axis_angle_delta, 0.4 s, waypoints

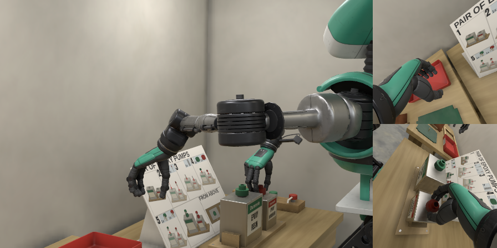R 426 -278 144, -1 -1 -100, 32 95 -1, 40, tips 15 19 124, 24 74 125, 6 74 125, -10 41 66, -22 39 59. L 527 247 246, -1 0 -100, -100 -5 1, 48, tips 15 -16 124, 21 -78 125, 4 -79 125, -12 -79 122, -27 -81 109. Base. Camera -282 1525 674, 48 -86 -16, -87 -48 1

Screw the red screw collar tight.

right position: 0.0 0.1 0.0; rotation: 0.01 0.01 1.00 48.4; gripper: 4.0; thumb: 0.0 0.0 0.0; middle: 0.0 0.0 0.0; ring: 0.0 0.0 0.0; little: 0.0 0.0 0.0
left position: 0.0 0.0 0.0; gripper: 4.8; thumb: 0.0 0.0 0.0; index: 0.0 0.0 0.0; middle: 0.0 0.0 0.0; ring: 0.0 0.1 0.0; little: 0.0 0.0 0.0
base: 0.0 0.0 0.0
